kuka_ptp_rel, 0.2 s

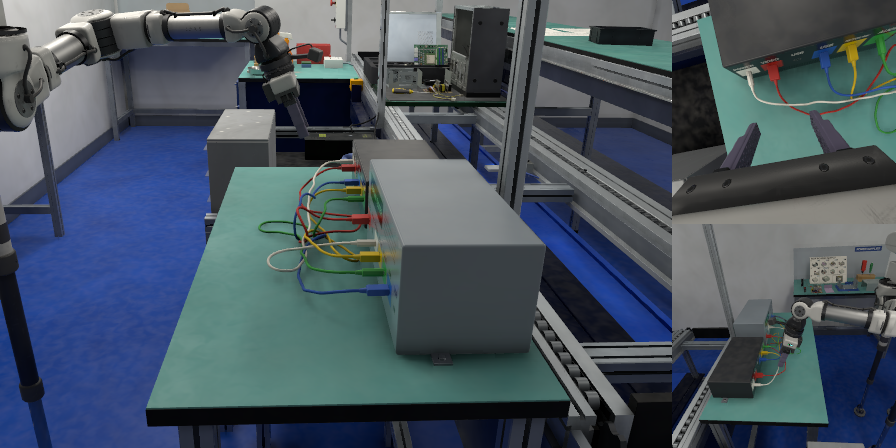R joints -84 101 84 103 -94 -73 -20, 742 261 142, 37 1 -93, -1 -100 -1, 70. Torso joints 619. Base. Camera 733 -1011 428, 6 93 -37, 100 -6 2

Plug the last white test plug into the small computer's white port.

PTP_REL {A1 -2.25, A2 1.56, A3 -2.14, A4 4.70, A5 -2.02, A6 -1.50, A7 -2.97}
